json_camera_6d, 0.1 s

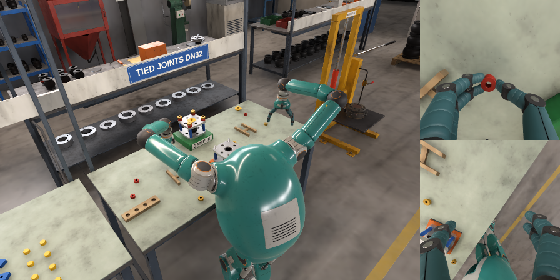R 422 -114 1688, 5 82 57, 96 12 -26, 121, tips 0 -70 145, 12 68 146, -12 68 147. L -245 100 1740, 5 82 58, 9 -58 81, 16, tips 0 16 143, 12 -17 145, -12 -16 145. Base. Camera 1111, -5 -82 -57
{"right": {"position": [0.422, -0.114, 1.688], "rotation": [0.277, -0.559, 0.782, 0.959, 0.115, -0.257], "gripper": 0.121, "thumb": [0.000, -0.070, 0.145], "index": [0.012, 0.068, 0.146], "middle": [-0.012, 0.068, 0.147]}, "left": {"position": [-0.245, 0.100, 1.740], "rotation": [-0.994, -0.010, 0.108, 0.094, -0.578, 0.811], "gripper": 0.016, "thumb": [0.000, 0.016, 0.143], "index": [0.012, -0.017, 0.145], "middle": [-0.012, -0.016, 0.145]}, "base": [0.000, 0.000, 0.000]}

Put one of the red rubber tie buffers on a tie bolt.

{"right": {"position": [0.423, -0.114, 1.688], "rotation": [0.277, -0.559, 0.782, 0.959, 0.116, -0.257], "gripper": 0.120, "thumb": [0.000, -0.069, 0.145], "index": [0.012, 0.068, 0.147], "middle": [-0.012, 0.068, 0.147]}, "left": {"position": [-0.194, 0.073, 1.728], "rotation": [-0.982, -0.060, 0.179, 0.181, -0.574, 0.798], "gripper": 0.001, "thumb": [0.000, -0.010, 0.129], "index": [0.012, 0.006, 0.135], "middle": [-0.012, 0.006, 0.135]}, "base": [0.000, 0.000, 0.000]}
